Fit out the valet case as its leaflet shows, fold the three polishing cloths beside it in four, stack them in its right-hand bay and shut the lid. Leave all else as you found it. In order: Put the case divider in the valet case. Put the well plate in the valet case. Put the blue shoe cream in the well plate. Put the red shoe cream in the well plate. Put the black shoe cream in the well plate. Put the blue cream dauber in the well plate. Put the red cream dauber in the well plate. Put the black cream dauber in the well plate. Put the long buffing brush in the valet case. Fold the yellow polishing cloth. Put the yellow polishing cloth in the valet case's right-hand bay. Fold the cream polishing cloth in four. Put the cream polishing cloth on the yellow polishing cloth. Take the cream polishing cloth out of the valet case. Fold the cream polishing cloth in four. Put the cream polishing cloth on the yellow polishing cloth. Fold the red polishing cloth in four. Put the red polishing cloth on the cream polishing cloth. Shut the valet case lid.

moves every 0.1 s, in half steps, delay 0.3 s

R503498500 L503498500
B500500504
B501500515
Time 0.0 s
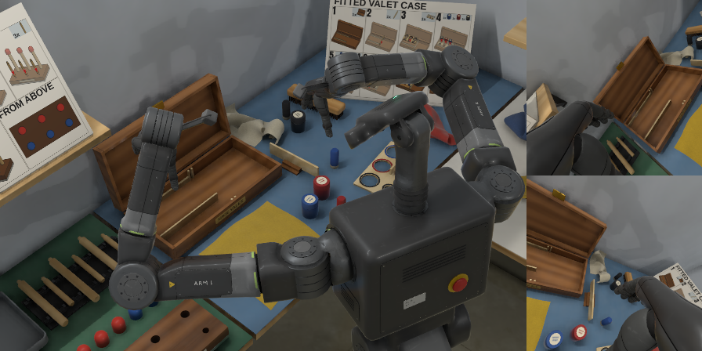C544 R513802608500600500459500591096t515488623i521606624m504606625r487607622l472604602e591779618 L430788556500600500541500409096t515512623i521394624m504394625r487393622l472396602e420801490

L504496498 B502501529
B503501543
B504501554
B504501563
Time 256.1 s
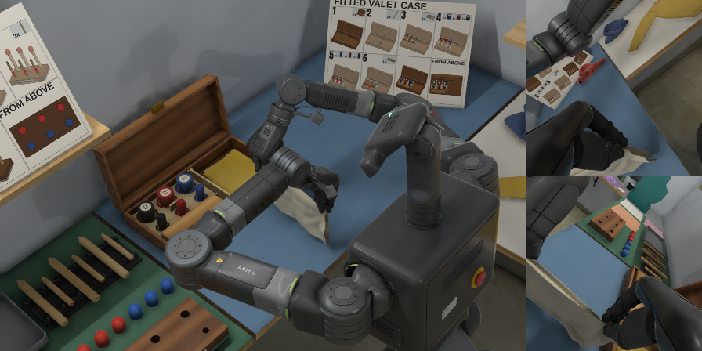C544 R483844608500600500432500427000t515536625i524547625m507548626r490543556l478542551e571817626 L516844577500600500432500427000t514461625i526453625m506450626r490457556l478458551e445804504

hold
hold
hold
hold
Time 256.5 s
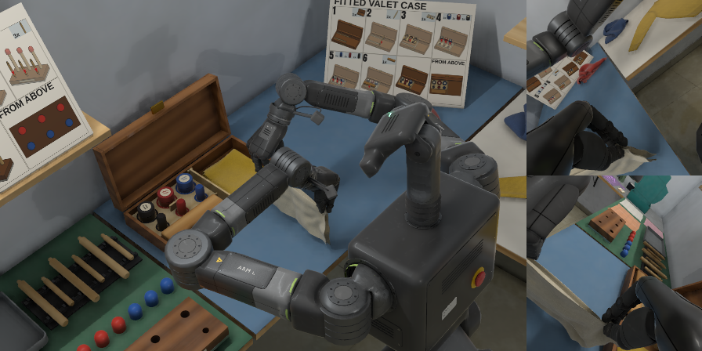C544 R483844608500600500432500427000t515536625i524547625m507548626r490543556l478542551e571817626 L516844577500600500432500427000t514461625i526453625m506450626r490457556l478458551e445804504

hold
hold
hold
hold
hold
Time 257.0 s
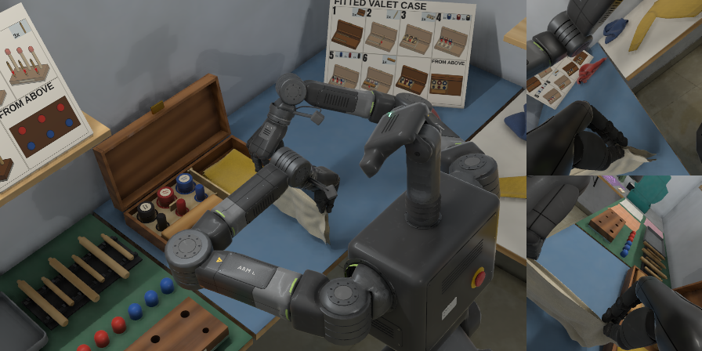C544 R483844608500600500432500427000t515536625i524547625m507548626r490543556l478542551e571817626 L516844577500600500432500427000t514461625i526453625m506450626r490457556l478458551e446804504

hold
hold
hold
hold
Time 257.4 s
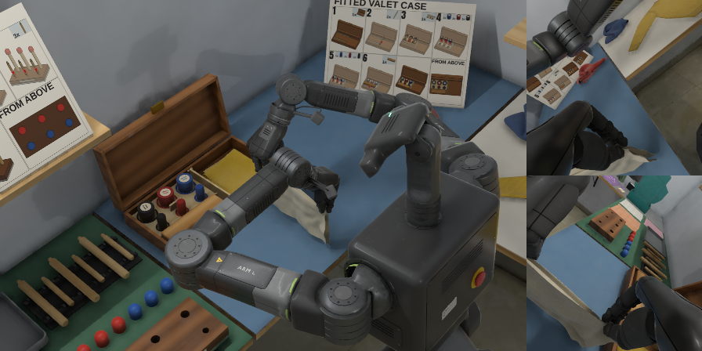C544 R483844608500600500432500427000t515536625i524547625m507548626r490543556l478542551e571817626 L516844577500600500432500427000t514461625i526453625m506450626r490457556l478458551e446804504

hold
hold
hold
hold
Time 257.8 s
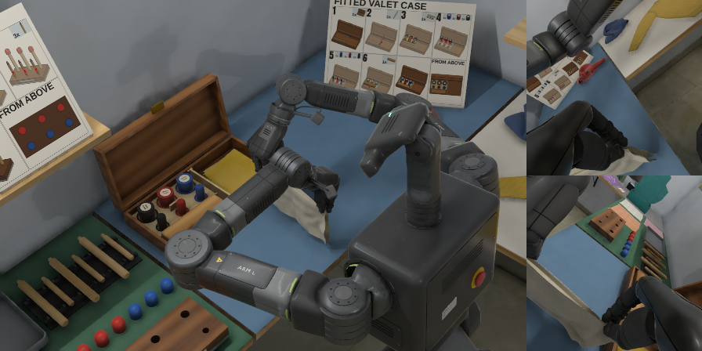C544 R483844608500600500432500427000t515536625i524547625m507548626r490543556l478542551e571817626 L516844577500600500432500427000t514461625i526453625m506450626r490457556l478458551e446804504

hold
hold
hold
hold
hold
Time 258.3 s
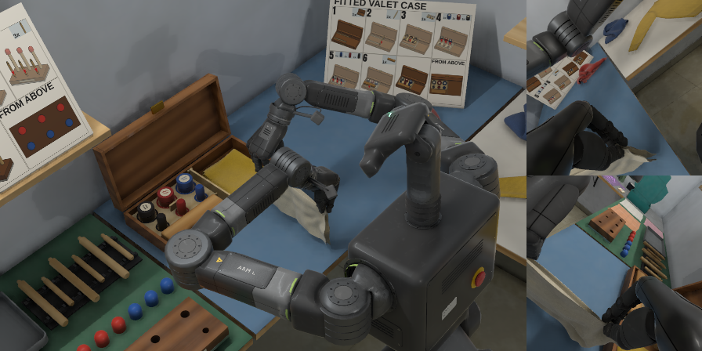C544 R483844608500600500432500427000t515536625i524547625m507548626r490543556l478542551e571817626 L516844577500600500432500427000t514461625i526453625m506450626r490457556l478458551e446804504

hold
hold
hold
hold
hold
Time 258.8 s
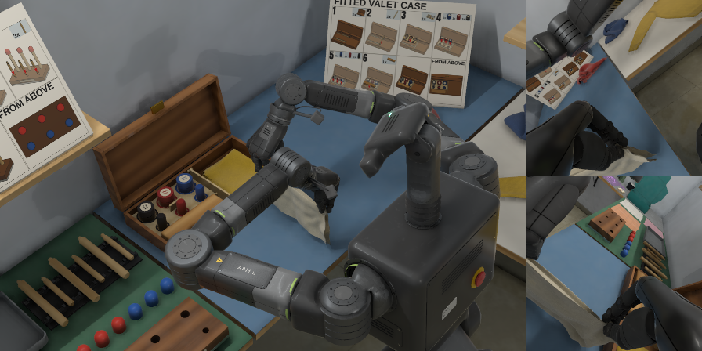C544 R483844608500600500432500427000t515536625i524547625m507548626r490543556l478542551e571817626 L516844577500600500432500427000t514461625i526453625m506450626r490457556l478458551e446804504

hold
hold
hold
hold
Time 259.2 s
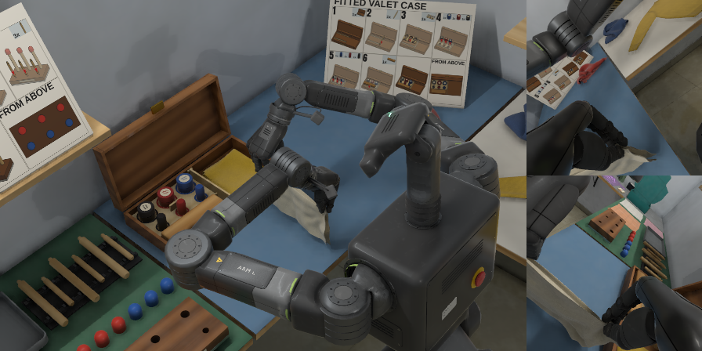C544 R483844608500600500432500427000t515536625i524547625m507548626r490543556l478542551e571817626 L516844577500600500432500427000t514461625i526453625m506450626r490457556l478458551e446804504

hold
hold
hold
hold
R500372497 L500372500500498500500e503422505
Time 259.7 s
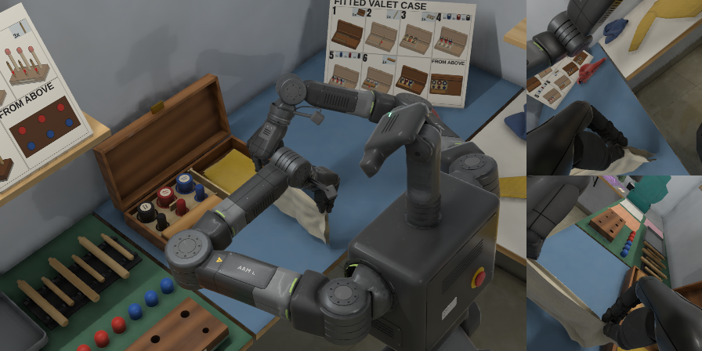C544 R483844608500600500432500427000t515536625i524547625m507548626r490543556l478542551e571817626 L516844577500600500432500427000t514461625i526453625m506450626r490457556l478458551e446804504

R500286497 L500286500e513378513
R502426494 L504428495e503460502
R502642494e526574500 L503640492e491582493
R499670502e531584499 L500664497498502499500e489594491
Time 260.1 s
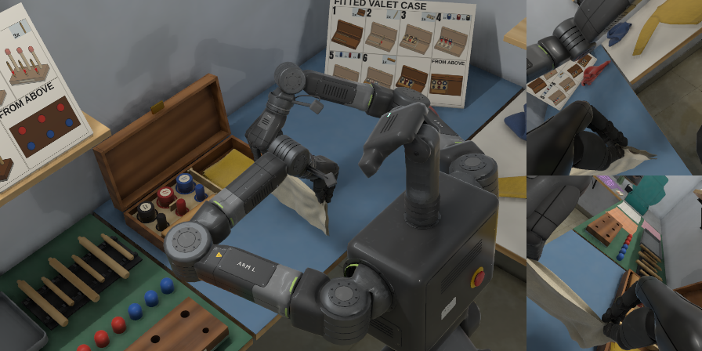C544 R483828608500600499432500427000t515536625i524547625m507548626r490543556l478542551e569813626 L516828578500600500433500426000t514461625i526453625m506450626r490457556l478458551e446799505

R500574503 L500570500
hold
hold
L502498494
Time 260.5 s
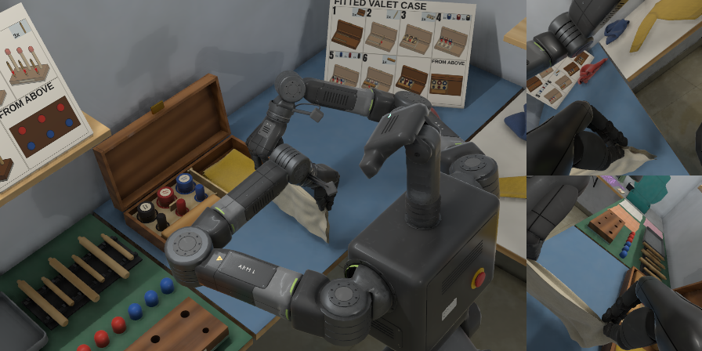C544 R483843608501600499432500427000t515536625i524547625m507548626r490543556l478542551e570816626 L516843577500600500432500427000t514461625i526453625m506450626r490457556l478458551e445802504

hold
hold
R497500500 L497500500
L498500499
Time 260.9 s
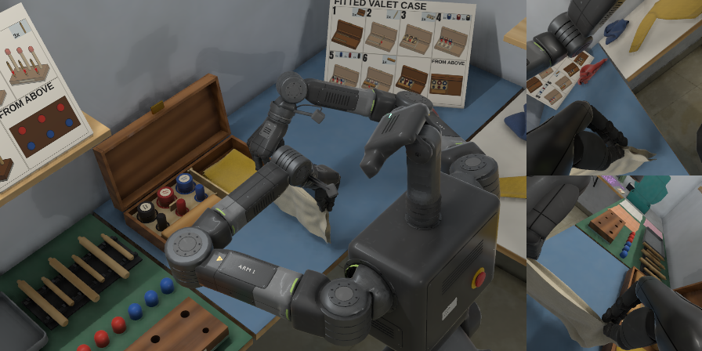C544 R484843607500600500432500427000t515536625i524547625m507548626r490543556l478542551e571816626 L517843577500600500432500427000t514461625i526453625m506450626r490457556l478458551e445802504

hold
hold
hold
hold
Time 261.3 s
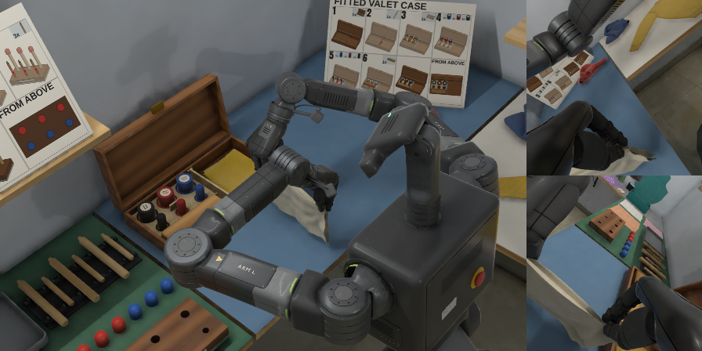C544 R483843608501600500432500427000t515536625i524547625m507548626r490543556l478542551e571816626 L516843577500600500432500427000t514461625i526453625m506450626r490457556l478458551e445803504

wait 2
R495504493 L495504493
R491510488 L490510487
R486518482 L485516480
R480522477 L481520475
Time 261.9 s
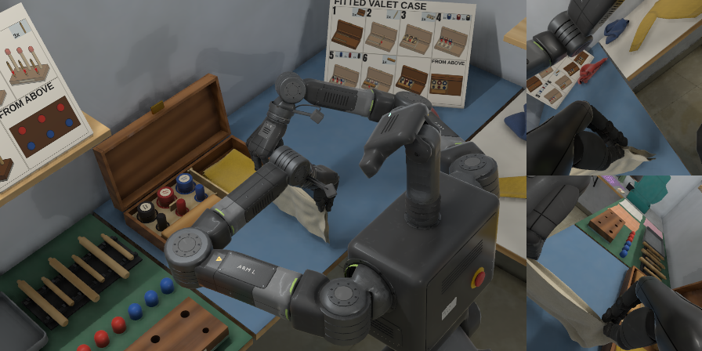C544 R483843608500600500432500427000t515536625i524547625m507548626r490543556l478542551e571816626 L516843577500600500432500427000t514461625i526453625m506450626r490457556l478458551e445803504

R477526471 L475526470
R473526469 L472528468
R473526466 L472526465
R473524466 L472524465
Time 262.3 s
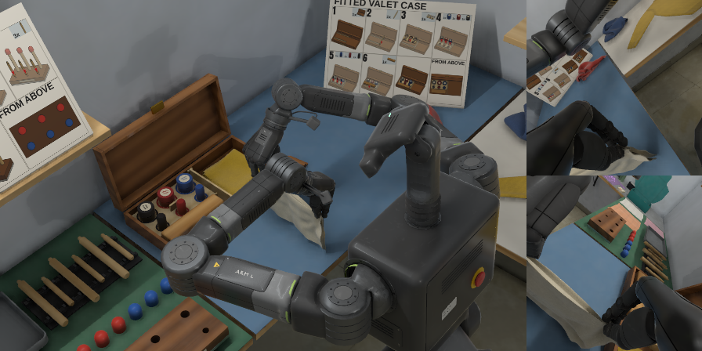C544 R480847605501600500432500427000t515536625i524547625m507548626r490543556l478542551e568818625 L513846574500600500432500427000t514461625i526453625m506450626r490457556l478458551e443805500

R472524468 L470526467
R472526468 L472528468
R473528469 L473530469
R473530469 L475530470e493510457
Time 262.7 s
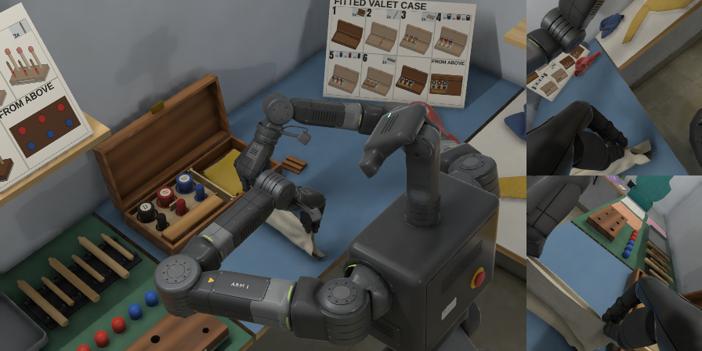C544 R475853598501600500432500427000t515536625i524547625m507548626r490543556l478542551e563821622 L507852567500600500432500427000t514461625i526453625m506450626r490457556l478458551e440809490

R475530470 L475530470e493508457
R475532470500500503500 L475532470
R477532471 L475532470
R477530471 L475530470
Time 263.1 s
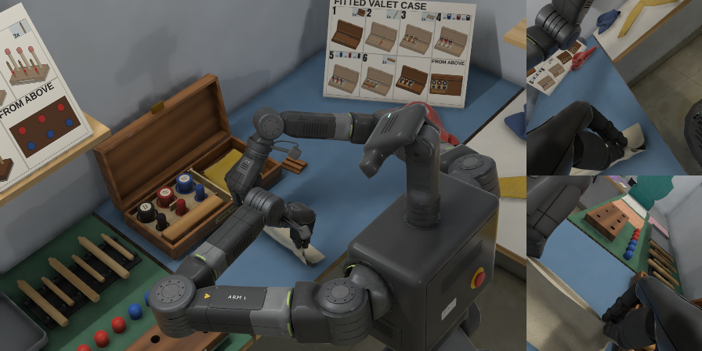C544 R469859592501600500432500427000t515536625i524547625m507548626r490543556l478542551e558824619 L501859561500600500432500427000t514461625i526453625m506450626r490457556l478458551e439812481

R478528473 L477528471
R479524476 L481526475
R484518482 L485520480
R488512486 L488514486
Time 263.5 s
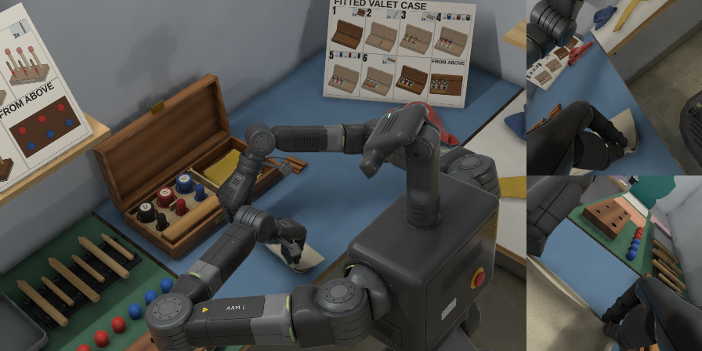C544 R463866586500600500432500427000t515536625i524547625m507548626r490543556l478542551e553827615 L495866555500600500432500427000t514461625i526453625m506450626r490457556l478458551e438815472

hold
hold
R503498500 L503498500
hold
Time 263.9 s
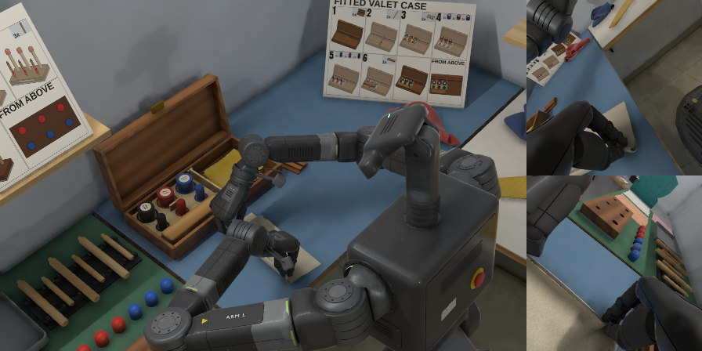C544 R459871582500600500432500427000t515536625i524547625m507548626r490543556l478542551e550829611 L491871550500600500432500427000t514461625i526453625m506450626r490457556l478458551e438817466

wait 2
R503496500 L503498500
R506494499 L506496499
L507496501
R504496501
hold
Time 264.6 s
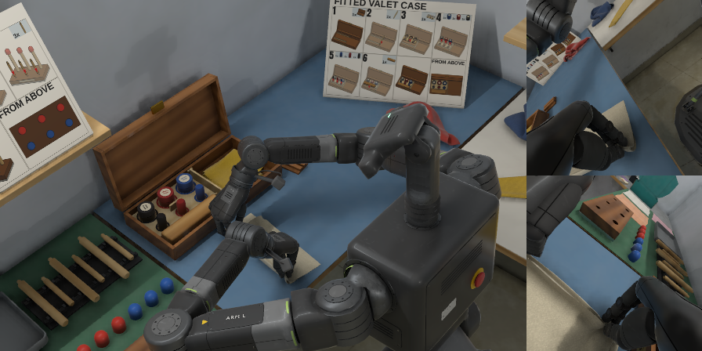C544 R459871581500600500432500427000t515536625i524547625m507548626r490543556l478542551e549830611 L491871550500600500432500427000t514461625i526453625m506450626r490457556l478458551e438817465

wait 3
Rt503527489i496491496m498489493r500499501l500500501 Lt504473488i494509496m499512493r500500501l500500501
Rt502510495i499504500m499503497r500499502l501498504 Lt502491495i497497500m500499497r500501502
Rt501493499i501520503m499513499r500496506l501498506 Lt501510499i500483501m500485500r500502506l501503505
Rt501487500i501521502m500518500r500498509l501498506 Lt501516500i500480501m500485500r500502509l501502505
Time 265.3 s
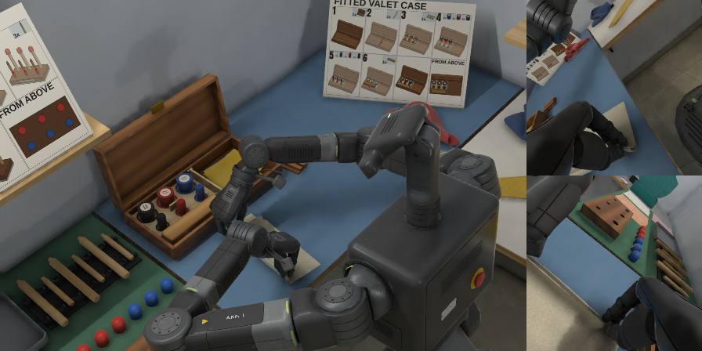C544 R459871582500600500432500427000t515536625i524547625m507548626r490543556l478542551e550830611 L492871550500600500432500427000t514461625i526453625m506450626r490457556l478458551e438817466

Rt500484501i500519499m500520501l500499504 Lt501519500i500481499m500482499
Rt500491500m500511500l500499503 Lt500510500i499490499m500491499l500500502
Rt500497500i499504499m500504500 Lt500503500i499497500m500496500l500500502
Rr500500501 Lr500500501
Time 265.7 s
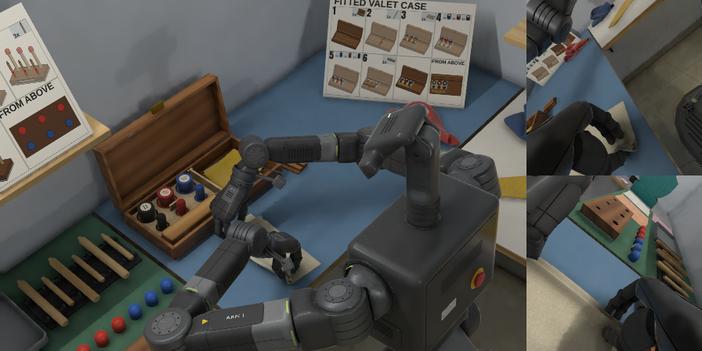C544 R459871582500600500432500427021t515528624i524565627m506563625r490540563l479539557e550830611 L492871550500600500432500427021t515471624i525435626m506436626r490460563l479460556e438817466

Ri500499500 Lt500499500l500500502
hold
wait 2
Ll501501501
hold
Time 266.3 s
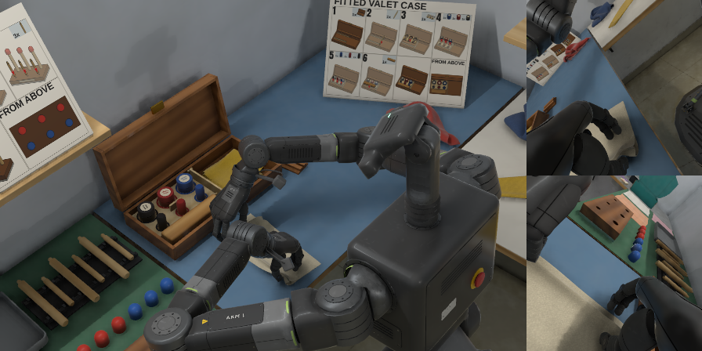C544 R459871582500600500432500427033t515523624i524570625m506570625r490540566l478539560e550830611 L492871550500600500432500427033t515477624i524429626m506429625r490460566l479461560e438817466

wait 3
R501492498 L498486496
R498488496e494486501 L492474491
R496482492e490484500 L486460486
R496478492 L480450484
R496474492 L469442481
R498470493500502500500 L461436482
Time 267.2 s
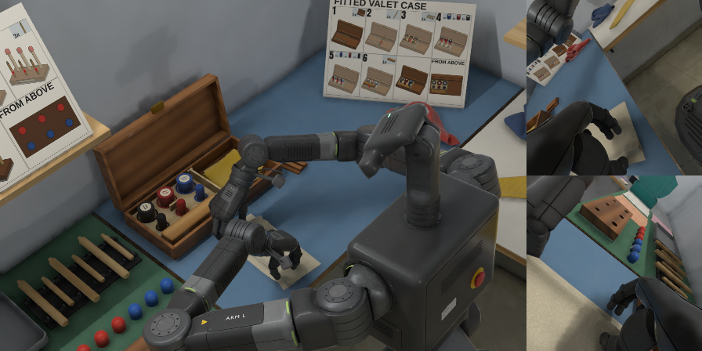C544 R459869581500600500432500427033t515523624i524570625m506570625r490540566l478539560e549828612 L490867549500600500432500427033t515477624i524429626m506429625r490460566l479461560e438815464

R501472496500504500500 L457436484
R504472498500506500500 L457438484498498499500
R509472502500510500500 L457446487498492499500
R513472503500512500500 L459454488500486500500e503474470
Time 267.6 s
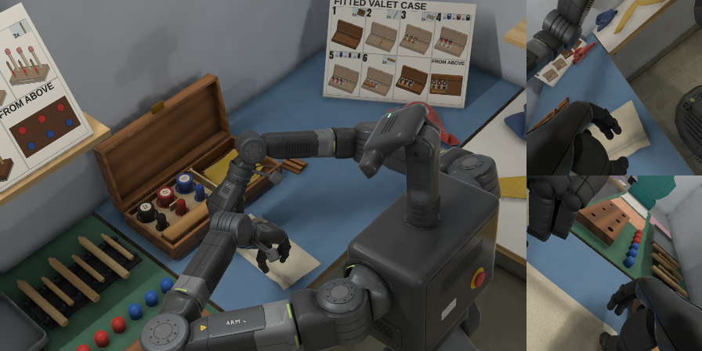C544 R458864579500600500431500428033t515523624i524570625m506570625r490540566l478539560e548826611 L483855545500600500432500427033t515477624i524429626m506429625r490460566l479461560e438810458

R515474504500512500500 L460462489499478502500
R513476503500512500500 L460470489499474502500
R513474503500512500500 L459472491500470500500
R513474503500512500500 L458472492500470500500
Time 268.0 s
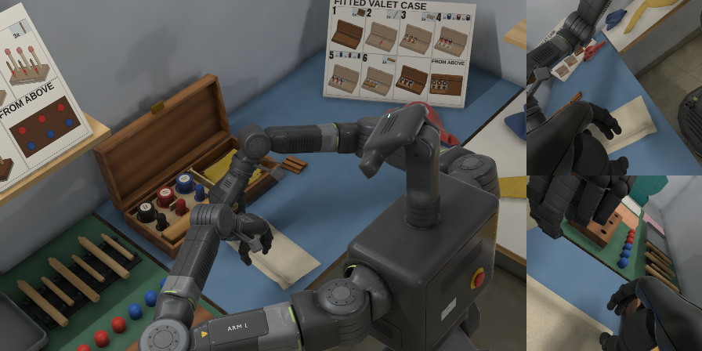C544 R459859580500600500426500433033t515523624i524570625m506570625r490540566l478539560e549824613 L474845542500600500437500422033t515477624i524429626m506429625r490460566l479461560e438805451

R513474506500512500500 L461472492500470500500
R513474506500512500500 L462474493499470502500
R513474503500510500500 L465476493499472502500
R512478504500510500500 L468478492500476500500
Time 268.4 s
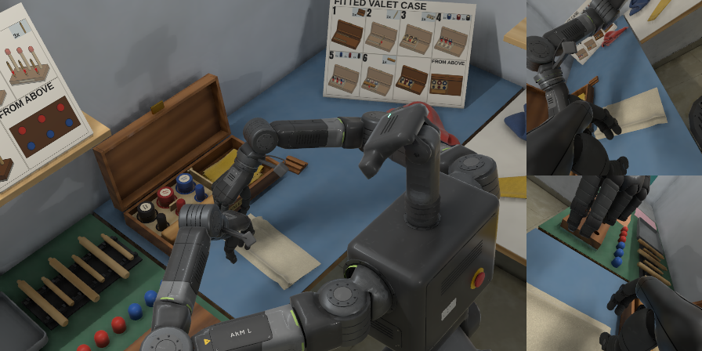C544 R461854580500600500420500439033t515523624i524570625m506570625r490540566l478539560e552822616 L464839540500600500455500411033t515477624i524429626m506429625r490460566l479461560e440802445

R510484503500508500500 L474480495500480500500
R507486501 L482484496500486500500
R504492501500502500500
L500498500500498503500
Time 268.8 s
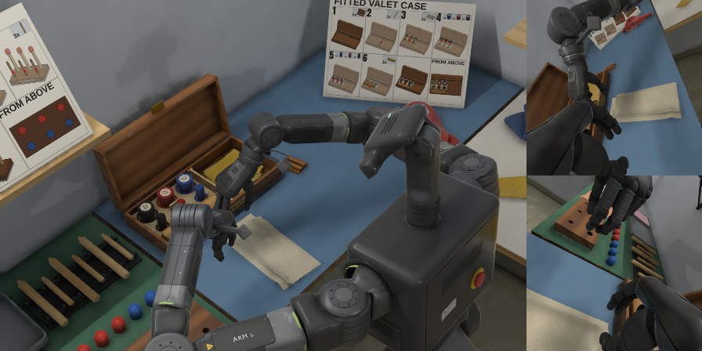C544 R463850581500600500416500446033t515523624i524570625m506570625r490540566l478539560e554820618 L457835539500600500473500404033t515477624i524429626m506429625r490460566l479461560e441800441

hold
R503498500 L503498500500500500500
hold
hold
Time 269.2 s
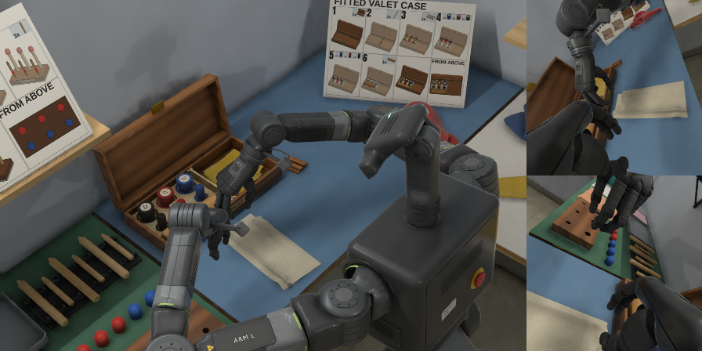C544 R464849581500600500415500447033t515523624i524570625m506570625r490540566l478539560e555819618 L455834538500600500478500403033t515477624i524429626m506429625r490460566l479461560e441799439

R511500506t500497500i500504500m500504500
R523506513
R535512523t500497500
R543514526
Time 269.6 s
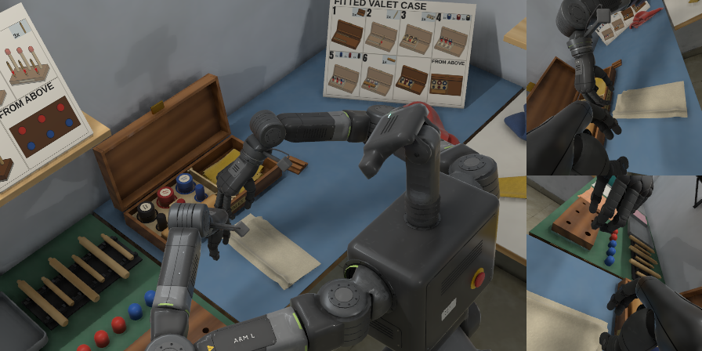C544 R464849581500600500415500447033t515523624i524570625m506571625r490540566l478539560e555819618 L455834538500600500478500403033t515477624i524429626m506429625r490460566l479461560e441799439

R548518533e551508520
R550520534499498502500e555508520
R545522530496494505500
R538526522494490508500
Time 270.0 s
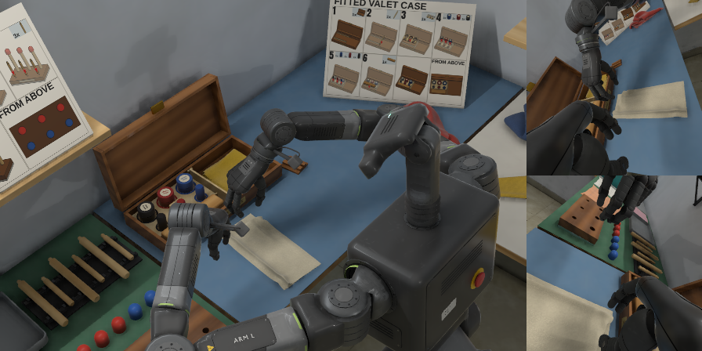C544 R471851586500600500415500447040t515520624i524574625m506574625r490540566l478539560e561821621 L455834538500600500478500403033t515477624i524429626m506429625r490460566l479461560e441799439

R528526517491486511500
R521526512489484511500
R519528512487482513500
R515528510489482514500
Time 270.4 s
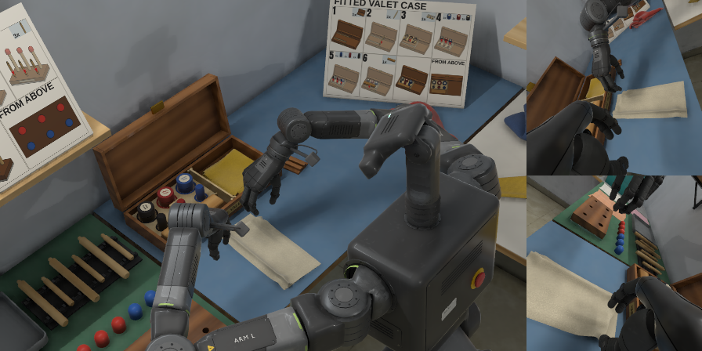C544 R479857592496600497418495443040t515520624i524574625m506574625r490540566l478539560e573824624 L455834538500600500478500403033t515477624i524429626m506429625r490460566l479461560e441800439

R515528510489484514500
R513522506490484513500
R512516504493488509500
R508512503495492506500
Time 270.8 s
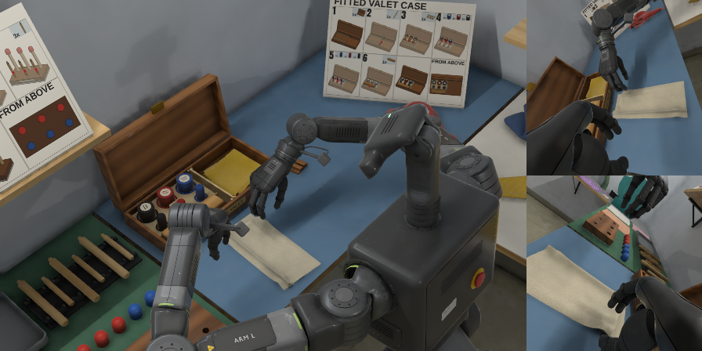C544 R482863594487598488427482434040t515520624i524574625m506574625r490540566l478539560e579831624 L455834538500600500478500403033t515477624i524429626m506429625r490460566l479461560e441800439

R506506502498496503500
hold
hold
hold
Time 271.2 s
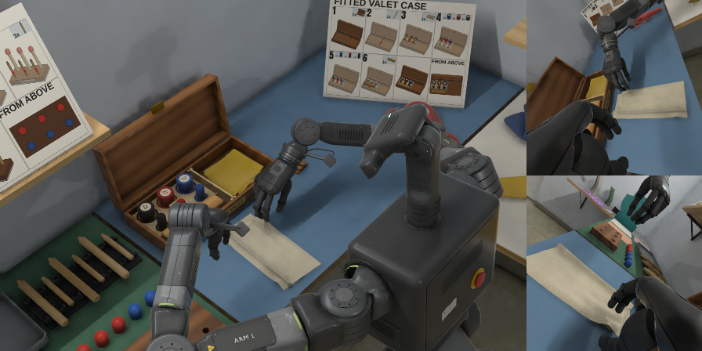C544 R484866595482597482434475430040t515520624i524574625m506574625r490540566l478539560e582835622 L455834538500600500478500403033t515477624i524429626m506429625r490460566l479461560e441800439

R500498500 L509504505
R500498500499500502500 L517510511
R500500500 L526518518
R500500500 L533522523
R498500499497500500500 L539528528e491502531
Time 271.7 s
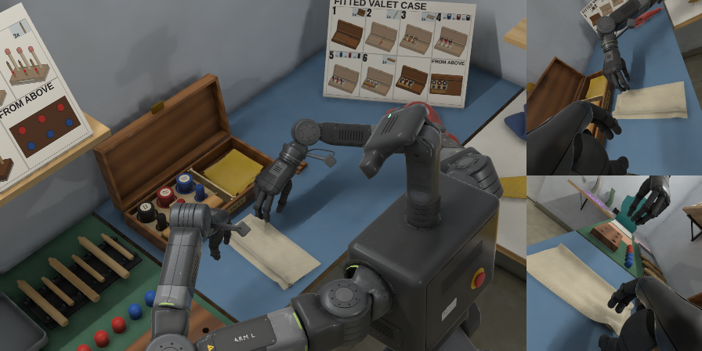C544 R484867595482597481434474429040t515520624i524574625m506574625r490540566l478539560e582836622 L456834539500600500478500403033t515477624i524429626m506429625r490460566l479461560e441800440

R498500499 L542532531
R498502499498500503500 L544532532
L547532531
R498500499 L544532532
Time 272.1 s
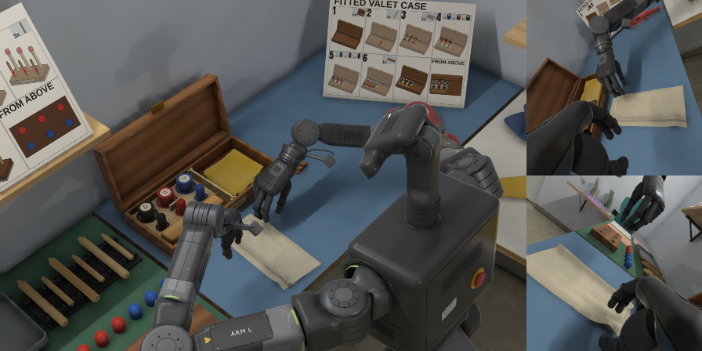C544 R483867595482596480434473430040t515520624i524574625m506574625r490540566l478539560e582836622 L462840544500600500478500403032t515477624i524429626m506429625r490460566l479461560e440801445

R498500499499500502500 L542534531
R498502499 L545534530
R498502499498498503500 L543532529
R498500499 L537528527500506500500
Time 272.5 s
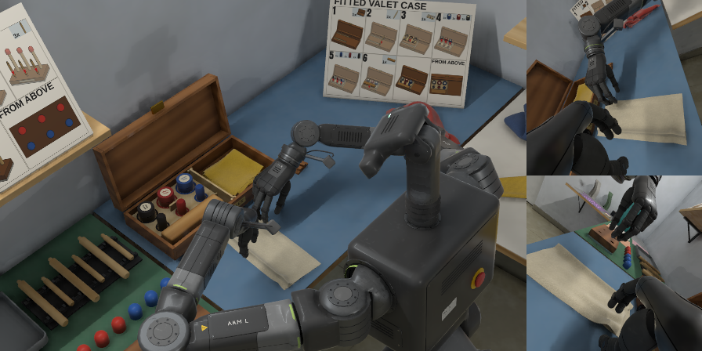C544 R482867595480596479435471430040t515520624i524574625m506574625r490540566l478539560e582837621 L471847551500600500478500403032t515477624i524429626m506429625r490460566l479461560e438803454

R498500499499500502500 L530524523500514500500
R498500499497502500500 L527520521502520501500e501506534
R498502499496500502500 L524520519502524501500
R498500499 L522518517502524501500
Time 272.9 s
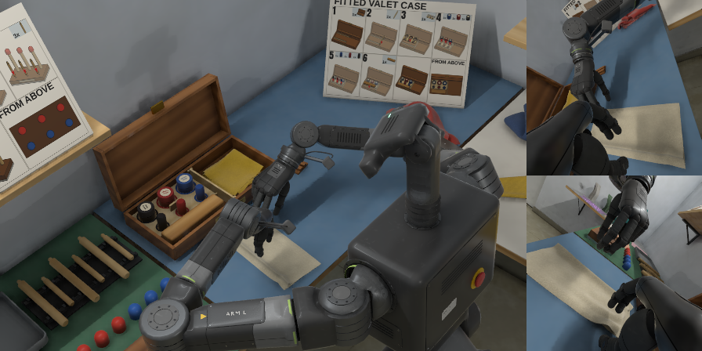C544 R482868594479595477436469430040t515520624i524574625m506574625r490540566l478539560e581838621 L479854557500600499475500403032t515477624i524429626m506429625r490460566l479461560e437807463

R498502499 L522518517500524500500
R497500498499500502500 L522518517500524500500
R497500498 L521518519500524500500
R497500498499500502500 L521518519500524500500
